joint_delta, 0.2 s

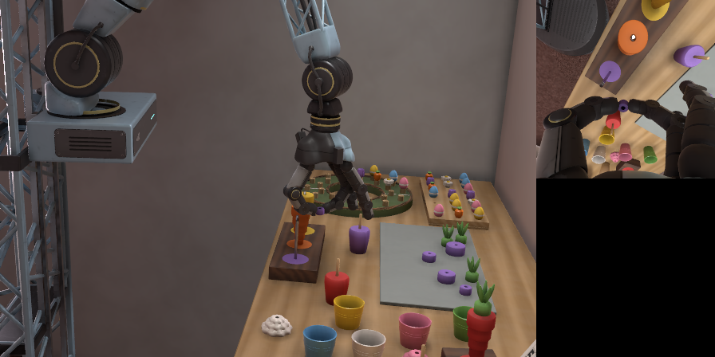R joints 1 31 -11 128 16 22 -49, 554 -89 138, 1 0 -100, 91 42 1, 12, tips 0 -22 158, 30 96 175, 0 13 160, -30 97 176. Torso joints 582. Base. Camera 416 -1494 636, 2 96 -29, 100 -1 3

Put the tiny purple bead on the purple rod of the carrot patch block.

R481471474543519497559488t500505498i500499501m500493497r500500500
